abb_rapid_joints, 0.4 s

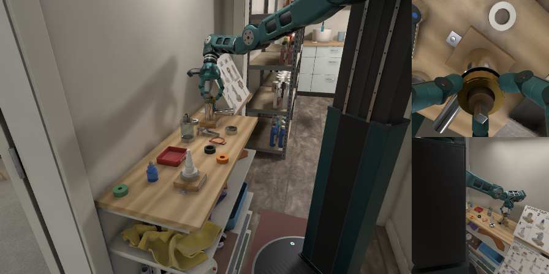R joints 79 59 30 33 -113 58, 234 -510 1032, 1 0 -100, -65 -76 0, 42, tips 0 -28 152, 25 15 152, -26 15 152. Torso joints 811. Base. Camera 756 523 1381, -39 -82 -43, -90 44 -3
MoveAbsJ [79.3,59.4,29.7,33.1,-112.9,57.5], vmax, fine, tool0;
g_MoveTo 41.9;
Set_thumb [0.0,-28.5,151.7];
Set_index [25.4,14.7,151.7];
Set_middle [-25.9,14.9,151.7];
Set_torso [811.0];
Set_base [0.0,0.0,0.0];

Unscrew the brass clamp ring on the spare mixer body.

MoveAbsJ [79.4,59.3,29.9,33.6,-112.3,58.9], vmax, fine, tool0;
g_MoveTo 38.8;
Set_thumb [0.0,-29.5,151.7];
Set_index [26.1,14.8,152.3];
Set_middle [-26.4,15.0,152.3];
Set_base [0.1,0.0,0.0];
